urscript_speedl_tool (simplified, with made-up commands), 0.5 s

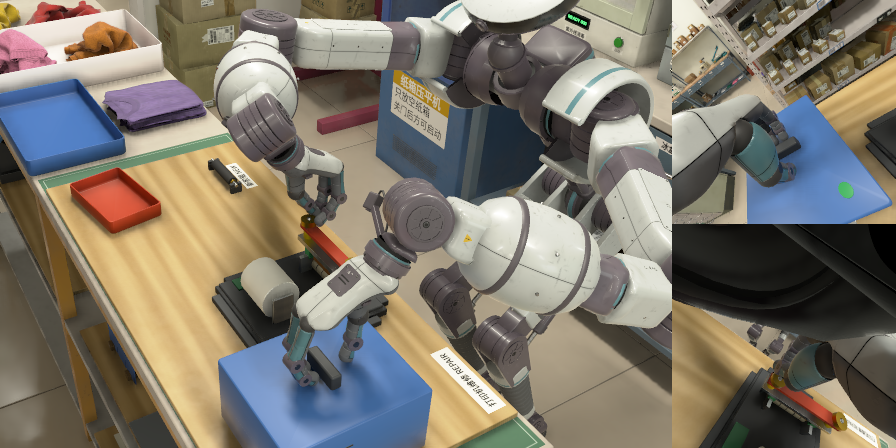R -13 826 1209, 1 100 0, 79 -1 61, 0, tips 39 68 145, 29 73 155, 6 61 150. L 14 814 834, -1 100 -1, 85 1 52, 44, tips 21 -26 153, 29 -90 154, 6 -90 154. Base. Camera 1815, 2 57 82, 100 -3 0

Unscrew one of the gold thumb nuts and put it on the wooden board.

right: speedl(in_tool([-0.001, 0.000, -0.003, -0.01, 0.00, 0.05]), a=5)
right: rq_move(255)
right: set_thumb([-0.001, -0.031, 0.016])
right: set_index([0.000, 0.025, 0.013])
right: set_middle([0.000, 0.018, 0.007])
left: speedl(in_tool([0.000, 0.000, 0.000, 0.00, 0.00, 0.00]), a=5)
left: rq_move(161)
left: set_thumb([0.000, 0.000, 0.000])
left: set_index([0.000, 0.000, 0.000])
left: set_middle([0.000, 0.000, 0.000])
set_base([0.000, 0.000, 0.000])
